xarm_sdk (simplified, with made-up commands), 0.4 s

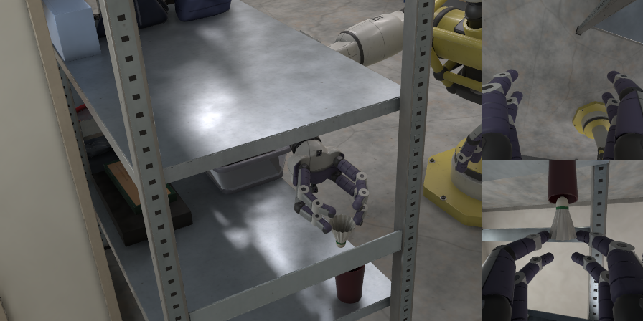R 1076 277 533, 31 91 -27, -95 32 0, 58, tips 29 -41 235, 29 43 235, -29 35 233, -29 -35 233. L 772 526 630, 0 0 -100, 10 -99 0, 202, tips 29 117 235, 29 -117 235, -29 -117 235, -29 117 235. Camera 1918 1218 1445, -45 -74 -51, -83 56 -9
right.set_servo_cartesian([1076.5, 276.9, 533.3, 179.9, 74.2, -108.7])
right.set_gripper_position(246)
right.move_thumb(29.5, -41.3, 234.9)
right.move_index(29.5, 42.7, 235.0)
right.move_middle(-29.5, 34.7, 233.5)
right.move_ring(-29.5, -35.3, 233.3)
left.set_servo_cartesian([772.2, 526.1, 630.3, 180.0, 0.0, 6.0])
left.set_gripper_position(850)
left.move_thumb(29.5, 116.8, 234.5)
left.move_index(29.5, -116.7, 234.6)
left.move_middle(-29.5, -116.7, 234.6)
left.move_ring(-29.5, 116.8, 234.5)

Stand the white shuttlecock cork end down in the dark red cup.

right.set_servo_cartesian([1085.3, 308.6, 535.6, 180.6, 81.9, -116.8])
right.set_gripper_position(183)
right.move_thumb(29.5, -36.4, 234.0)
right.move_index(29.5, 35.9, 233.3)
right.move_middle(-29.5, 34.5, 233.4)
right.move_ring(-29.5, -35.0, 233.2)
left.set_servo_cartesian([772.2, 526.3, 630.1, 180.0, 0.0, 6.0])
